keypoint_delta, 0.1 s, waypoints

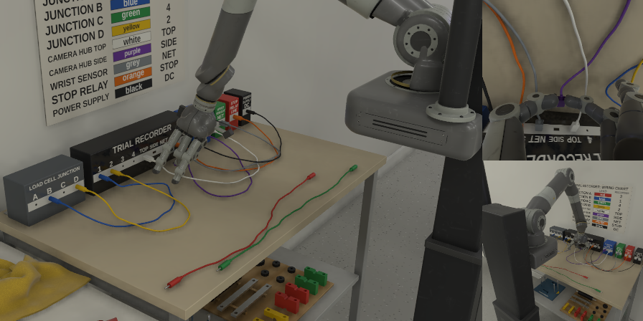R -137 719 1637, -29 96 4, -40 -8 -91, 9, tips 0 -19 159, 30 103 173, 0 13 161, -30 103 173. Base. Camera 761, 1 40 92, 100 -3 0

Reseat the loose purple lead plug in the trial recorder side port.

R503495499491497493499499509t500510494i500492503m500484491r500491503 B500500500
